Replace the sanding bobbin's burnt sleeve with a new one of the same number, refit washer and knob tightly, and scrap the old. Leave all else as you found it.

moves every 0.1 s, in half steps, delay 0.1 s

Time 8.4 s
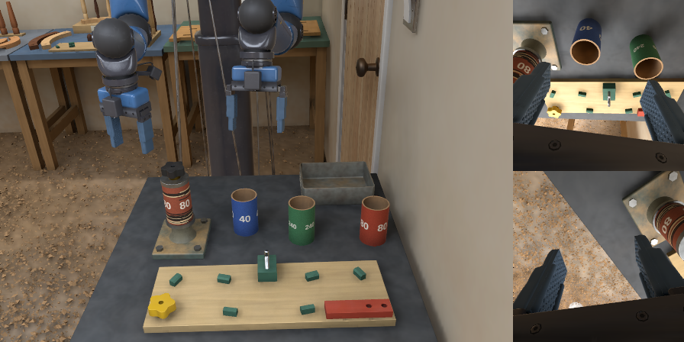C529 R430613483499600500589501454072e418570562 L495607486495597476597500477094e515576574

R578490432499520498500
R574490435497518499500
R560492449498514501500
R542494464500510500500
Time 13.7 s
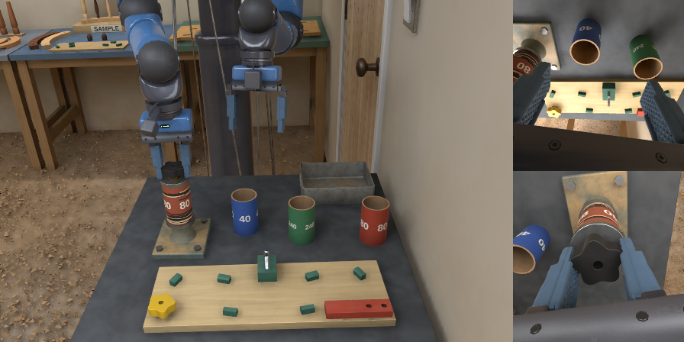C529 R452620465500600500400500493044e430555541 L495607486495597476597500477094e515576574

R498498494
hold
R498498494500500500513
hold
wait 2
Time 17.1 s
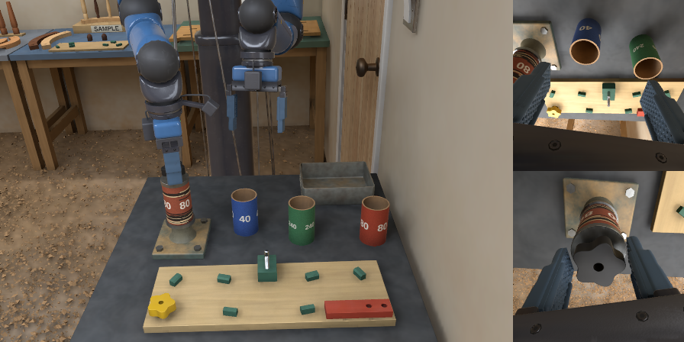C529 R453620465500600500521501402057e430554541 L495607486495597476597500478094e515576574

R500500500499604498500
R500498500499606498500
R501498502500582500500
R501500502500540500500
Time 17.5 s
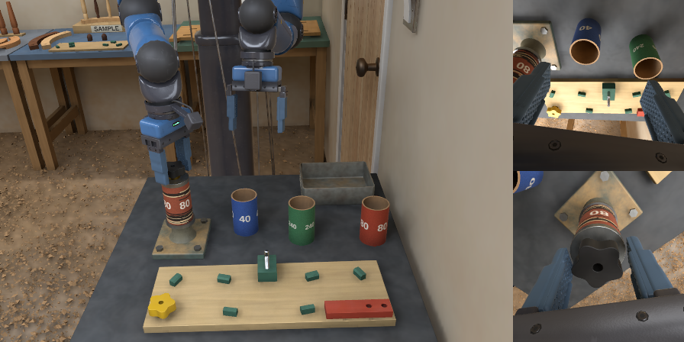C529 R453620465500600500436500423057e430554541 L495607486495597476597500478094e515576574

hold
hold
hold
R500498500500498500475
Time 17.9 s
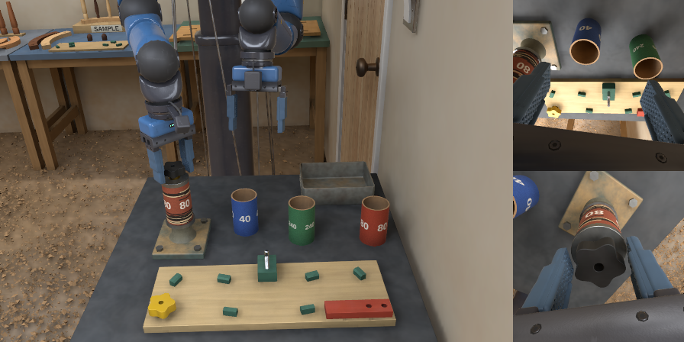C529 R453620465500600500424500435057e430555541 L495607486495597476597500478094e515576574

hold
hold
hold
hold
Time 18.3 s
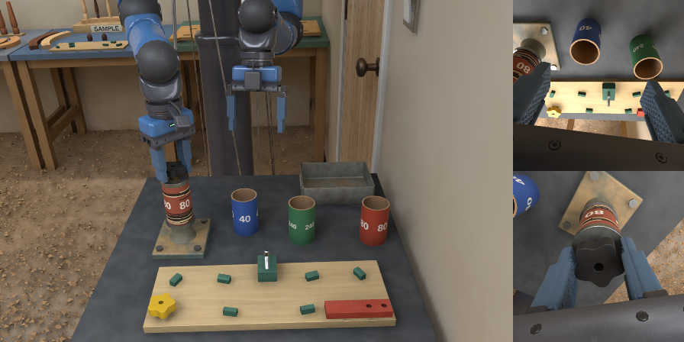C529 R453620465500600500424500435044e430555541 L495607486495597476597500478094e515576574

hold
R500500500500476500500
R500500500500434500500
R500500500500404500500
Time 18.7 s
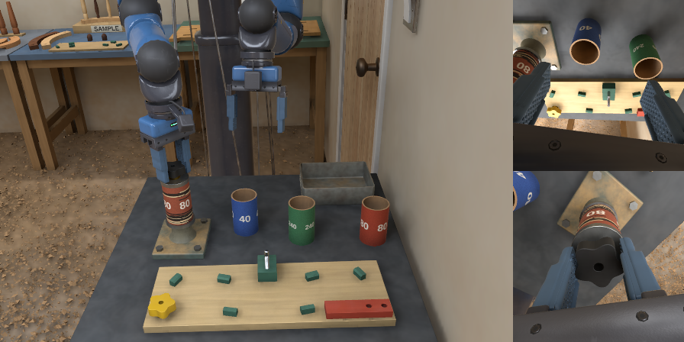C529 R453620465500600500434500425044e430554541 L495607486495597476597500478094e515576574

R500500500500396500500
R498500501500394500500
R498500501500394500500
R500500500500394500500
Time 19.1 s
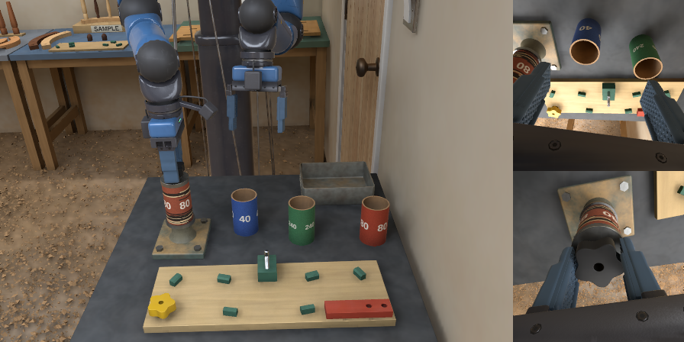C529 R453620465500600500508500400044e430554541 L495607486495597476597500478094e515576574

R500500500500394500500
R500500500500394500500
R500500500498392501500
R500500500498392501500
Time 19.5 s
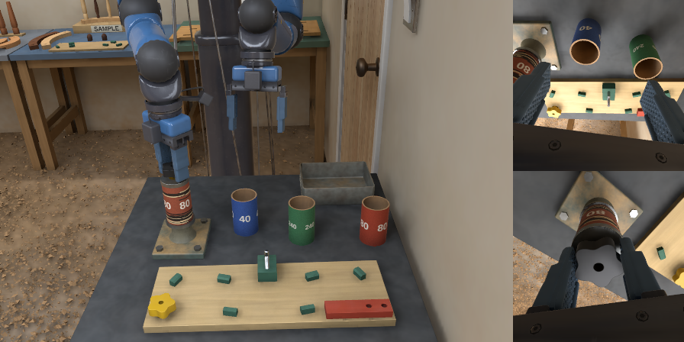C529 R453620465500600500577500437044e430554541 L495607486495597476597500478094e515576574

R499500498498394501500
R499500498498394501500
R499500498500394500500
R499500498500394500500
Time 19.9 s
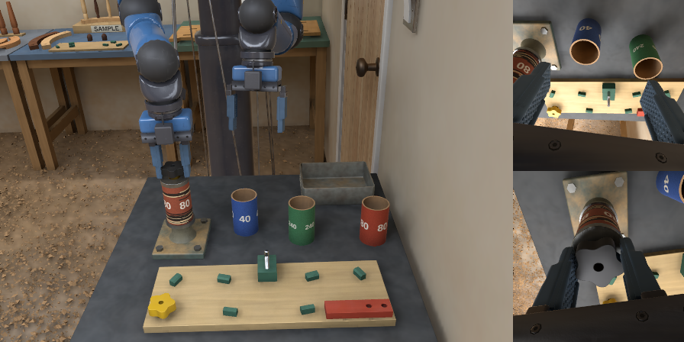C529 R452620465500600500599500512044e430554541 L495607486495597476597500478094e515576574

R500500500500394500500
R500500500500394500500
R502500499500394500500
R502500499500394500500
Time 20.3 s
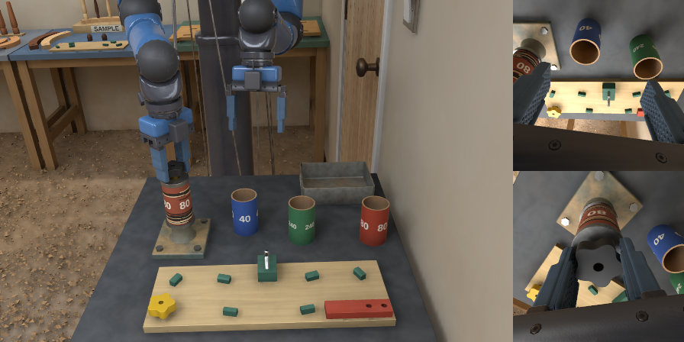C529 R452620465500600500559500580044e430554541 L495607486495597476597500478094e515576574

R502500499500394500500
R502500499500394500500
R500500500500394500500
R500500500500394500500
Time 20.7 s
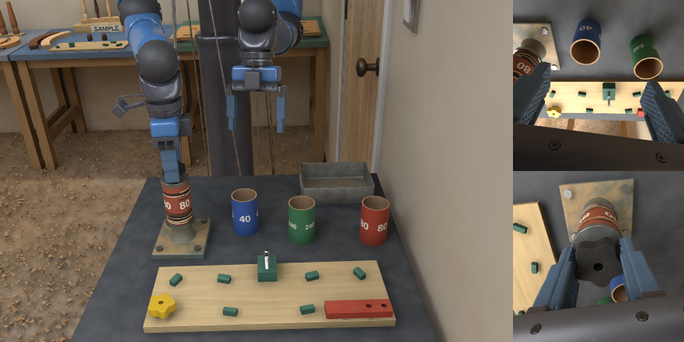C529 R452620465500600500483500599044e430554541 L495607486495597476597500477094e515576574

R500500500500394500500
R500500500500394500500
R501500502500392500500
R501500502500392500500
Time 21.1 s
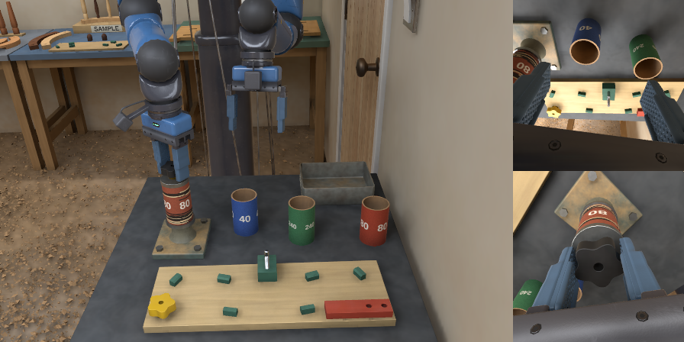C529 R452620465500600500417500556044e430554541 L495607486495597476597500478094e515576574

R501500502500394500500
R501500502500418500500
R501500502500462500500
hold
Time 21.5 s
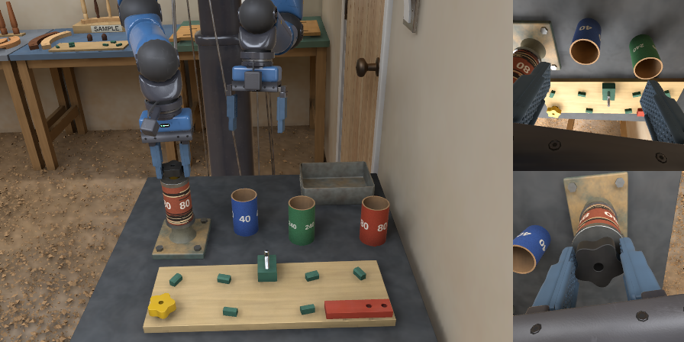C529 R453620465500600500400500495044e430555541 L495607486495597476597500478094e515576574

hold
R501500502500500500513
hold
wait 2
R500498500
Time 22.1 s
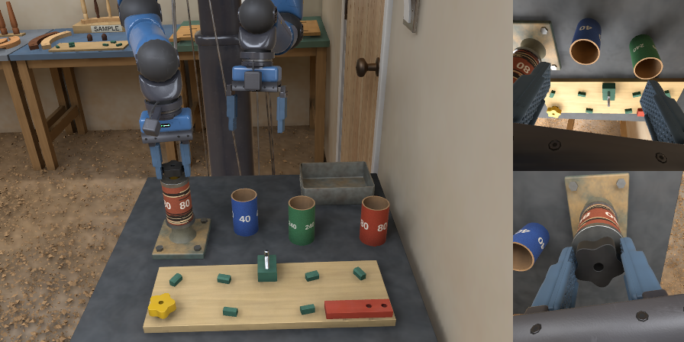C529 R453620465500600500400500491052e430555541 L495607486495597476597500478094e515576574

hold
R499498498500506500500
R500500500500544500500
R500500500500586500500
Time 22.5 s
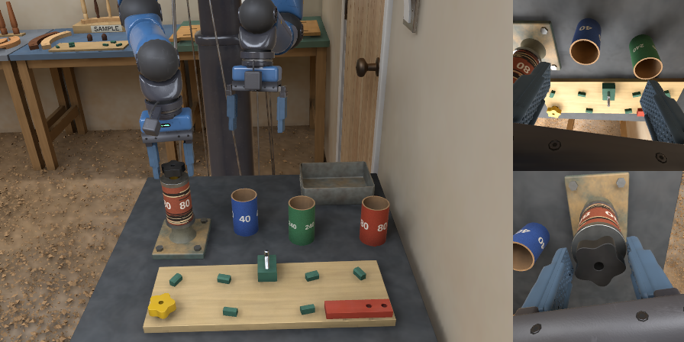C529 R453620465500600500400500493057e430555541 L495607486495597476597500478094e515576574

R500500500500604500500
R500498500500606500500
R500498500500604500500
R500500500500604500500
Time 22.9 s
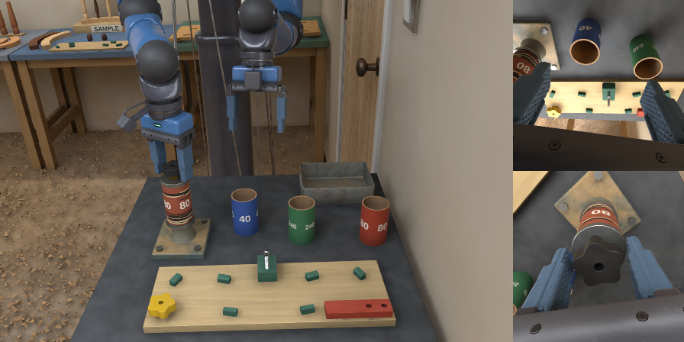C529 R453620465500600500420500560057e430554541 L495607486495597476597500478094e515576574

R500500500500606500500
R500498500500606500500
R501498502500606500500
R501500502500606500500
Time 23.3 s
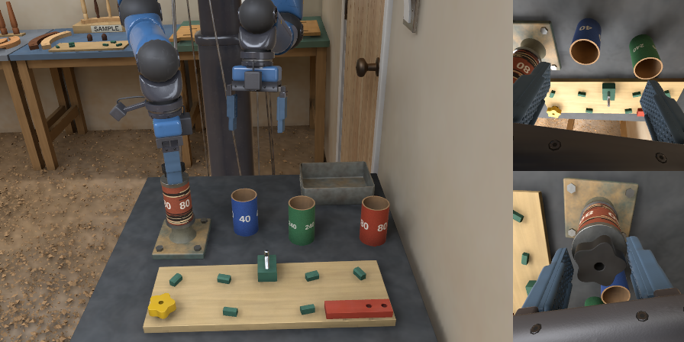C529 R453620465500600500488500599057e430554541 L495607486495597476597500478094e515576574

R500500500500606500500
R500500500500606500500
R498500501500604500500
R498500501500606500500
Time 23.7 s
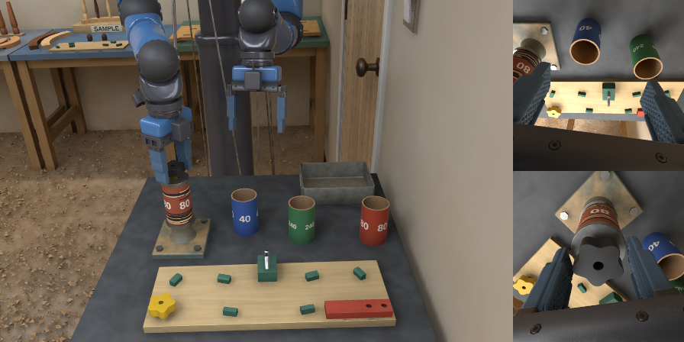C529 R453620465500600500564500577057e430554541 L495607486495597476597500478094e515576574

R500498500500606500500
R500498500500606500500
R501500502499606498500
R501500502499604498500
